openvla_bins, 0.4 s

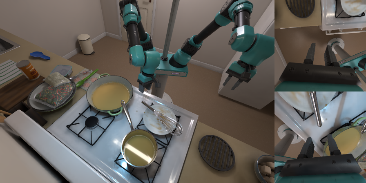R 44 -18 767, -14 78 61, -76 31 -57, 42. L 453 -33 619, -20 76 61, -71 -55 45, 30. Camera 730, 1 -65 -76

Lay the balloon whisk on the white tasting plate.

118 79 112 139 123 136 115 128 128 128 128 128 128 81
